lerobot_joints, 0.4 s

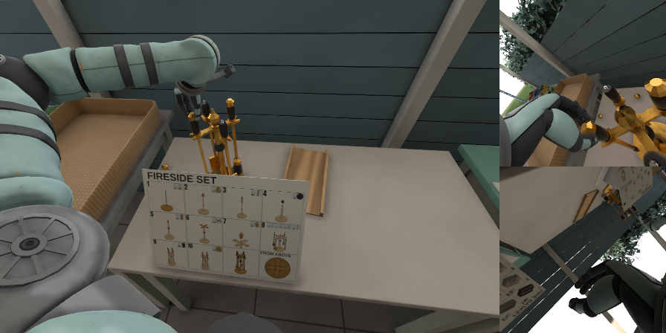R joints -19 65 9 113 -20 13 -14, 460 -438 317, 97 -26 -2, 26 96 -5, 16, tips 13 25 105, 20 54 105, 6 53 105. L joints 69 88 -65 105 104 -122 154, 462 468 337, 0 0 -100, -19 -98 0, 20, tips 13 -22 105, 20 -55 106, 6 -55 106. Torso joints 290. Base. Head 32 44. Camera 102 43 701, 56 38 -74, 53 -85 -4
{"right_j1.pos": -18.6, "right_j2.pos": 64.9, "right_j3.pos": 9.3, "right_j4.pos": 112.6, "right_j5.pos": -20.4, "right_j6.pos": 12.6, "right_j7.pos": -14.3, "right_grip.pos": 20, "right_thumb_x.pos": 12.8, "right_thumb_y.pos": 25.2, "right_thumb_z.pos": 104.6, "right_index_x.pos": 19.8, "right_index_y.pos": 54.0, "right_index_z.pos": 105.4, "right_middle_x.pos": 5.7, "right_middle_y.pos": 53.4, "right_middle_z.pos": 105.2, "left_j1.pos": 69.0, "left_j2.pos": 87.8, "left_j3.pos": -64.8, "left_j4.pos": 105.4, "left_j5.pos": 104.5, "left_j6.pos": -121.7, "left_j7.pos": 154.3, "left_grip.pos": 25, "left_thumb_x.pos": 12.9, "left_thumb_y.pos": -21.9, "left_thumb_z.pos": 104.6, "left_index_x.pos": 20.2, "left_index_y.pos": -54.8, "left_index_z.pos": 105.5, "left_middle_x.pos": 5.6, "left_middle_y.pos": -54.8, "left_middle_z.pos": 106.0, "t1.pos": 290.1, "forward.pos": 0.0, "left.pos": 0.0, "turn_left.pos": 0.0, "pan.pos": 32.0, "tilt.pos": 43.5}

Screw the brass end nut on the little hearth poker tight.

{"right_j1.pos": -18.6, "right_j2.pos": 64.8, "right_j3.pos": 9.3, "right_j4.pos": 112.6, "right_j5.pos": -20.4, "right_j6.pos": 12.7, "right_j7.pos": -14.3, "right_grip.pos": 20, "right_thumb_x.pos": 12.5, "right_thumb_y.pos": 25.2, "right_thumb_z.pos": 104.8, "right_index_x.pos": 19.8, "right_index_y.pos": 54.0, "right_index_z.pos": 105.4, "right_middle_x.pos": 5.6, "right_middle_y.pos": 53.7, "right_middle_z.pos": 105.2, "left_j1.pos": 69.5, "left_j2.pos": 87.3, "left_j3.pos": -65.4, "left_j4.pos": 105.0, "left_j5.pos": 105.6, "left_j6.pos": -123.2, "left_j7.pos": 155.9, "left_grip.pos": 4, "left_thumb_x.pos": 13.8, "left_thumb_y.pos": -35.6, "left_thumb_z.pos": 100.9, "left_index_x.pos": 19.6, "left_index_y.pos": -48.2, "left_index_z.pos": 103.9, "left_middle_x.pos": 4.7, "left_middle_y.pos": -46.3, "left_middle_z.pos": 103.1, "t1.pos": 290.1, "forward.pos": 0.0, "left.pos": 0.0, "turn_left.pos": 0.0, "pan.pos": 31.9, "tilt.pos": 43.5}
